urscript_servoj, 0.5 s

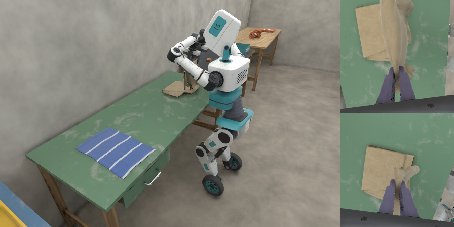R joints 121 41 -86 106 -70 99 146, 427 -154 1083, 21 5 -98, -96 -20 -21, 11. L joints 123 17 -84 100 -68 100 7, 388 29 1083, 20 4 -98, -96 -20 -21, 10. Torso joints 290. Base. Camera -588 1413 1681, 55 -65 -52, -77 -64 -2
servoj([2.1155, 0.7160, -1.5010, 1.8506, -1.2219, 1.7284, 2.5451]) # right
rq_move(232) # right
servoj([2.1453, 0.3024, -1.4738, 1.7439, -1.1885, 1.7407, 0.1179]) # left
rq_move(235) # left
set_torso([0.290])
set_base([0.000, 0.000, 0.0000])

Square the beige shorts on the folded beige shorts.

servoj([2.1172, 0.7100, -1.5010, 1.8446, -1.2207, 1.7319, 2.5479]) # right
rq_move(241) # right
servoj([2.1450, 0.3082, -1.4726, 1.7495, -1.1881, 1.7421, 0.1155]) # left
rq_move(243) # left
set_base([0.000, 0.000, -0.0752])
